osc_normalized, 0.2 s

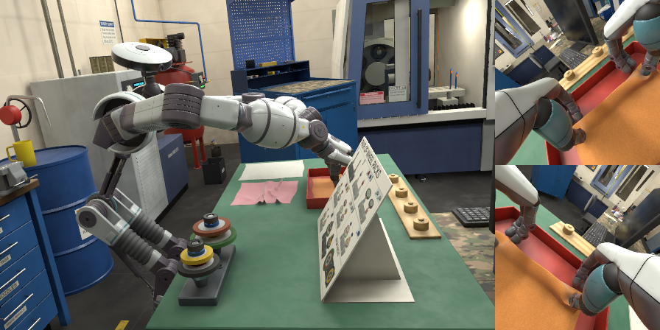R 888 -347 30, 0 0 -100, 100 5 0, 19, tips 22 38 153, 30 78 155, 6 78 155. L 893 -157 30, 0 0 -100, -96 28 0, 20, tips 21 -38 153, 30 -78 155, 6 -78 154. Base. Camera 668 -1687 546, -9 96 -28, 99 6 -11

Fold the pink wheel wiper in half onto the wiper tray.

[0.000, 0.000, 0.000, 0.000, 0.000, 0.000, 0.66, 0.000, 0.000, 0.000, 0.000, 0.000, 0.000, 0.000, 0.000, 0.000, 0.000, 0.000, 0.000, 0.000, 0.000, 0.000, 0.66, -0.003, -0.008, -0.002, 0.000, 0.000, 0.000, 0.000, 0.000, 0.000, 0.000, 0.000, 0.000]
